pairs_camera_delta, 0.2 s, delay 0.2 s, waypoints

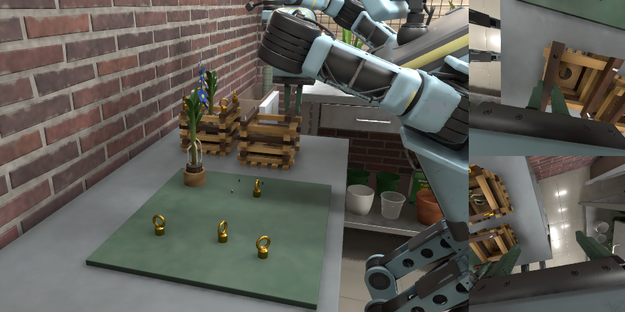R 125 -365 1332, 0 93 36, 29 -35 89, 110. L 162 -131 1096, 0 93 37, -96 -11 26, 17. Base. Camera 433, 0 -93 -36

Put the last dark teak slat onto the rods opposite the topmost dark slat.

R: position x=+0 y=+0 z=+0 | L: position x=+0 y=+1 z=+3 grip=-17 | base forward=+0 left=+0 turn_left=+0.0
